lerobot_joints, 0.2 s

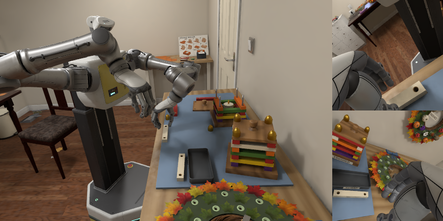R joints 94 95 -71 114 -96 76 -127, 544 -344 259, 0 0 -100, 98 -17 0, 30, tips 15 28 134, 25 73 135, 7 74 135, -11 74 132. L joints 76 23 -59 98 114 -88 -65, 473 -93 62, 0 0 -100, 90 43 0, 33, tips 15 -26 134, 25 -75 136, 7 -75 136, -11 -76 132. Torso joints 648. Base. Camera 954 -881 558, -46 78 -42, 88 47 -8
{"right_j1.pos": 93.8, "right_j2.pos": 94.8, "right_j3.pos": -71.3, "right_j4.pos": 114.0, "right_j5.pos": -95.7, "right_j6.pos": 75.8, "right_j7.pos": -126.8, "right_grip.pos": 29, "right_thumb_x.pos": 14.8, "right_thumb_y.pos": 27.6, "right_thumb_z.pos": 133.8, "right_index_x.pos": 24.9, "right_index_y.pos": 73.3, "right_index_z.pos": 135.5, "right_middle_x.pos": 6.6, "right_middle_y.pos": 73.6, "right_middle_z.pos": 135.5, "right_ring_x.pos": -11.4, "right_ring_y.pos": 74.3, "right_ring_z.pos": 131.6, "left_j1.pos": 76.3, "left_j2.pos": 22.7, "left_j3.pos": -59.2, "left_j4.pos": 98.1, "left_j5.pos": 114.1, "left_j6.pos": -88.0, "left_j7.pos": -64.9, "left_grip.pos": 32, "left_thumb_x.pos": 14.6, "left_thumb_y.pos": -26.0, "left_thumb_z.pos": 133.9, "left_index_x.pos": 25.1, "left_index_y.pos": -75.4, "left_index_z.pos": 135.5, "left_middle_x.pos": 6.7, "left_middle_y.pos": -75.3, "left_middle_z.pos": 135.5, "left_ring_x.pos": -11.1, "left_ring_y.pos": -75.8, "left_ring_z.pos": 131.6, "t1.pos": 648.2, "forward.pos": 0.0, "left.pos": 0.0, "turn_left.pos": 0.0}

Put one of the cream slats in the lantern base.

{"right_j1.pos": 93.9, "right_j2.pos": 94.6, "right_j3.pos": -71.3, "right_j4.pos": 114.2, "right_j5.pos": -95.8, "right_j6.pos": 75.9, "right_j7.pos": -126.4, "right_grip.pos": 29, "right_thumb_x.pos": 14.7, "right_thumb_y.pos": 27.7, "right_thumb_z.pos": 133.8, "right_index_x.pos": 24.9, "right_index_y.pos": 73.2, "right_index_z.pos": 135.5, "right_middle_x.pos": 6.6, "right_middle_y.pos": 73.7, "right_middle_z.pos": 135.4, "right_ring_x.pos": -11.4, "right_ring_y.pos": 74.3, "right_ring_z.pos": 131.6, "left_j1.pos": 76.2, "left_j2.pos": 22.9, "left_j3.pos": -59.2, "left_j4.pos": 98.2, "left_j5.pos": 114.0, "left_j6.pos": -88.0, "left_j7.pos": -65.0, "left_grip.pos": 32, "left_thumb_x.pos": 14.3, "left_thumb_y.pos": -25.7, "left_thumb_z.pos": 134.0, "left_index_x.pos": 25.1, "left_index_y.pos": -75.2, "left_index_z.pos": 134.8, "left_middle_x.pos": 6.8, "left_middle_y.pos": -75.2, "left_middle_z.pos": 135.6, "left_ring_x.pos": -11.2, "left_ring_y.pos": -75.7, "left_ring_z.pos": 131.6, "t1.pos": 648.2, "forward.pos": 0.0, "left.pos": 0.0, "turn_left.pos": 0.0}
